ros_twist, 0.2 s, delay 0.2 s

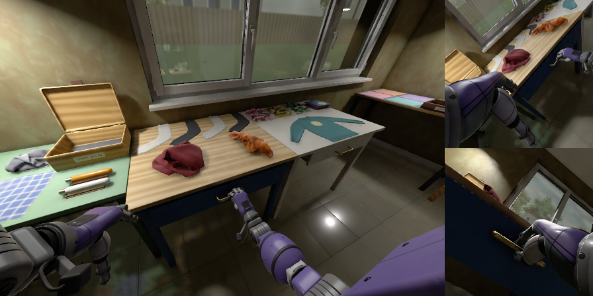R 577 -271 687, 82 0 -58, 58 0 82, 0, tips 16 45 122, 26 52 124, 5 50 123, -12 55 120. L 398 112 951, 0 0 -100, -93 37 1, 96, tips 15 12 123, 21 -106 124, 4 -106 125, -13 -107 122. Base. Head -24 35. Camera 171 -36 1318, 74 -33 -58, -41 -91 0

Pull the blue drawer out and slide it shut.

right_twist: {linear: {x: -0.090, y: 0.001, z: 0.001}, angular: {x: 0.00, y: 0.00, z: 0.00}}
right_gripper: {position: 0.000}
right_thumb: {thumb_x: 0.000, thumb_y: 0.000, thumb_z: 0.000}
right_index: {index_x: 0.000, index_y: 0.000, index_z: 0.000}
right_middle: {middle_x: 0.000, middle_y: 0.000, middle_z: 0.000}
right_ring: {ring_x: 0.000, ring_y: 0.000, ring_z: 0.000}
left_twist: {linear: {x: 0.000, y: 0.000, z: 0.000}, angular: {x: 0.00, y: 0.00, z: 0.00}}
left_gripper: {position: 0.096}
left_thumb: {thumb_x: 0.000, thumb_y: 0.000, thumb_z: 0.000}
left_index: {index_x: 0.000, index_y: 0.000, index_z: 0.000}
left_middle: {middle_x: 0.000, middle_y: 0.000, middle_z: 0.000}
left_ring: {ring_x: 0.000, ring_y: 0.000, ring_z: 0.000}
cmd_vel: {linear: {x: 0.000, y: 0.000}, angular: {z: 0.00}}
head: {pan: 0.00, tilt: 0.00}
